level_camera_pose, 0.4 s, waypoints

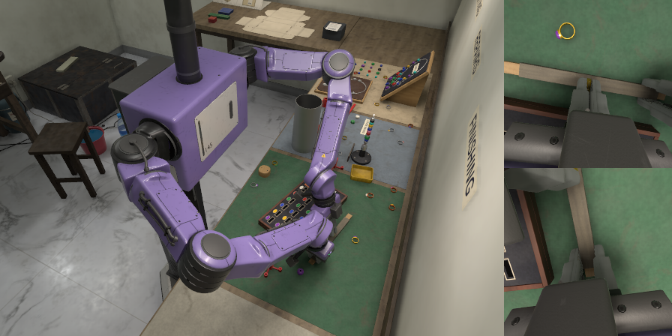R 189 915 538, 17 97 20, 76 0 -65, 19. L 245 895 616, 26 94 -22, -65 1 -76, 5. Base. Camera 930, -1 70 71, 100 1 0
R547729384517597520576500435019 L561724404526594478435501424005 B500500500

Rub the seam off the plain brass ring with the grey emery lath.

R547729385517597519576500435000 L560724403526594478435500424000
